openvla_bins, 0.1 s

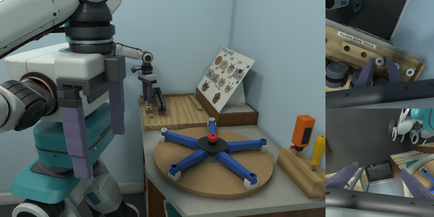R -105 66 427, 0 92 39, 22 -38 90, 128. L -91 -51 1466, 0 92 40, -61 -32 73, 35. Base. Camera 1350, 0 -92 -39

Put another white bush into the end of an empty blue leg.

128 128 128 128 128 128 255 128 128 128 128 128 128 0 128 128 128
